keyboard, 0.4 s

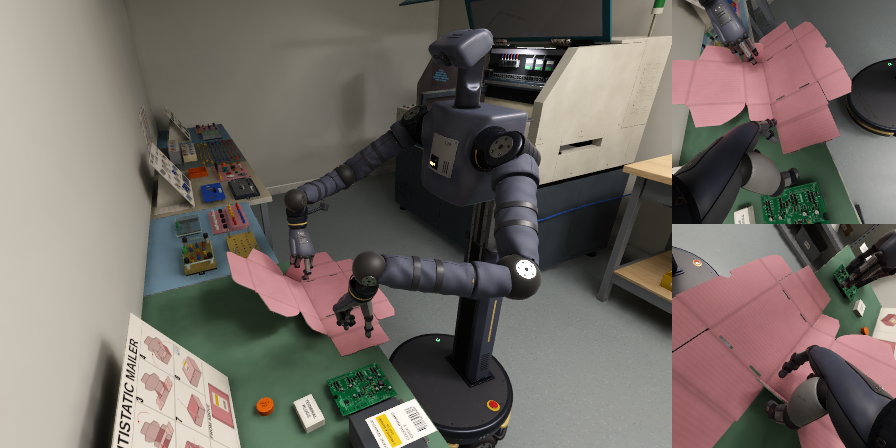R -149 675 1046, -30 92 26, 43 38 -82, 51, tips 20 21 124, 21 74 125, 4 100 121, -10 40 67, -21 39 61. L 34 655 702, 16 96 -22, 57 -27 -78, 71, tips 21 -33 125, 24 -132 109, 6 -106 126, -10 -41 66, -21 -39 61. Base. Camera 1613, -2 45 89, 100 5 0

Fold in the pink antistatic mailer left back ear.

R> x7 thumb 1 10 0 index 1 -2 1 L> z2 index 0 1 1
